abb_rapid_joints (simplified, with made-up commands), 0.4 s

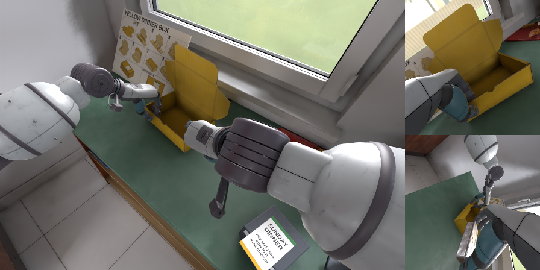R joints 122 36 -95 109 48 -53 11, 798 11 938, 51 -22 -83, 40 91 1, 98, tips 21 0 154, 30 120 155, 6 116 155. L joints 90 39 -49 70 70 -54 -14, 964 277 829, 12 -7 -99, -85 51 -14, 2, tips 22 -45 153, 30 -67 155, 5 -68 155. Torso joints 370. Base. Camera 487 -17 1347, 64 12 -76, 26 -97 6
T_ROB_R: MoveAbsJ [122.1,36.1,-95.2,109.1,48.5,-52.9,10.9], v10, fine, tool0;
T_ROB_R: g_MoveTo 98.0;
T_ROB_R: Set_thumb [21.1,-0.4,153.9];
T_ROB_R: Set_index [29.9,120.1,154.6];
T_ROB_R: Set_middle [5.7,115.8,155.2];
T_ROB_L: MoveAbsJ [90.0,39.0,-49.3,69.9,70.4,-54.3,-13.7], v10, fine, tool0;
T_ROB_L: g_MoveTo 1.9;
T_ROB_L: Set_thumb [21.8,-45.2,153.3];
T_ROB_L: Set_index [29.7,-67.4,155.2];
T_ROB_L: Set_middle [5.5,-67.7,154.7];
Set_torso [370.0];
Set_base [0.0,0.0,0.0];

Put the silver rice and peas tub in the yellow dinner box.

T_ROB_R: MoveAbsJ [120.1,36.0,-95.5,112.8,34.8,-56.6,15.8], v40, fine, tool0;
T_ROB_R: g_MoveTo 83.3;
T_ROB_R: Set_thumb [22.3,12.6,155.2];
T_ROB_R: Set_index [29.2,108.6,155.8];
T_ROB_R: Set_middle [5.8,115.6,155.2];
T_ROB_L: MoveAbsJ [87.0,42.1,-49.6,80.0,64.8,-54.6,-3.4], v150, fine, tool0;
T_ROB_L: g_MoveTo 0.0;
T_ROB_L: Set_thumb [22.6,-56.8,149.6];
T_ROB_L: Set_index [29.8,-57.2,151.6];
T_ROB_L: Set_middle [6.3,-63.4,152.6];
Set_base [-0.1,0.1,0.0];
